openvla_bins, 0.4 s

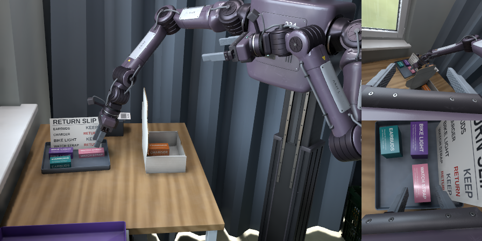R -334 80 1632, -46 86 24, -26 -39 88, 57. L 103 -211 1219, -83 0 55, 47 -51 72, 110. Base. Camera 792, 6 -92 -39

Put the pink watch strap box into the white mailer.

117 149 134 128 128 128 132 128 128 128 128 128 128 255 128 128 128
